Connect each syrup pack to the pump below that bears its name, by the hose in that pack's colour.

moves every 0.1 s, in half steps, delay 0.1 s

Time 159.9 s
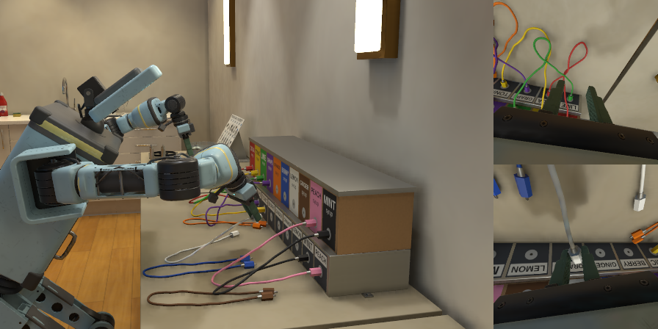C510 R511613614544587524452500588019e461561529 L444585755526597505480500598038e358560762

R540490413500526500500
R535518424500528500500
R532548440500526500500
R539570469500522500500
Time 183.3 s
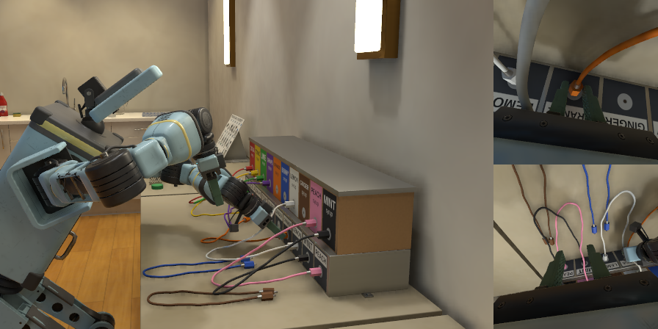C510 R482585562525597506480500598038e435552493 L529627623571569514482499598038e439584673

L498502499500500500500
hold
hold
hold
L503502499
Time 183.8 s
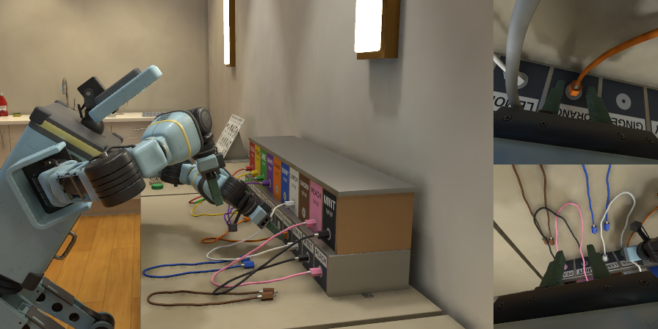C510 R482585562525597505480500598038e435552493 L528628623571569514482499598038e439584674

L506504501503500499462
hold
hold
L502500501
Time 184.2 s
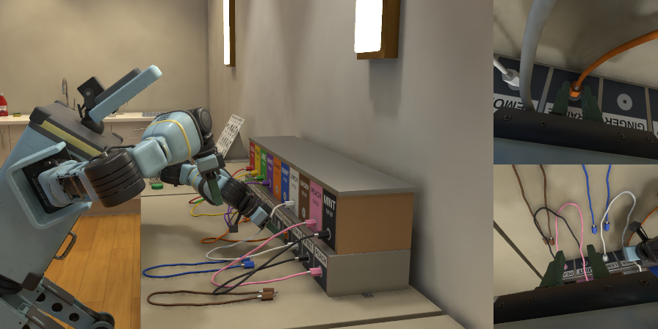C510 R482585562525597506480500598038e435552493 L529628623572568514482499598020e439585673

hold
L508500501
L514500504
L522500505
L527502507
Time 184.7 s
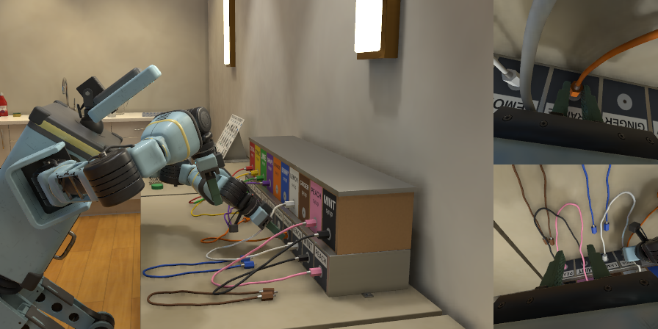C510 R482585562526596505480500598038e435552493 L529628623571569515481498598019e439584671

L529502508499500497500
L527502507
L517502505
L509500504
